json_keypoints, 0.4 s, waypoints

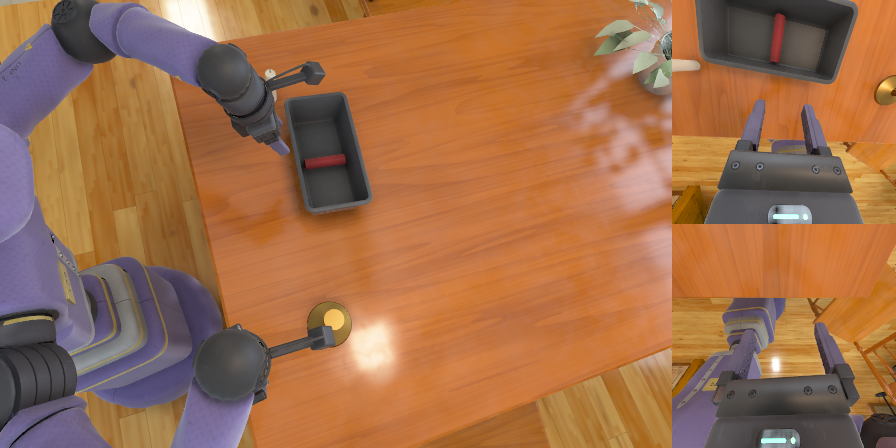R 319 -248 183, 0 0 -100, 0 -100 0, 68. L 490 62 179, 35 -7 -94, -16 -99 2, 42. Camera 369 -271 777, 23 25 -94, 90 -42 11
{"right": {"points": [319.3, -248.0, 303.1, 319.5, -203.9, 183.2, 319.4, -291.9, 183.1]}, "left": {"points": [448.3, 71.0, 291.6, 485.0, 31.9, 179.9, 495.0, 93.1, 179.0]}}

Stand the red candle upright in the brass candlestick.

{"right": {"points": [319.6, -247.9, 302.8, 319.6, -203.8, 182.8, 319.4, -291.8, 182.7]}, "left": {"points": [496.9, 82.1, 231.3, 548.0, 38.9, 126.9, 561.5, 99.4, 126.9]}}
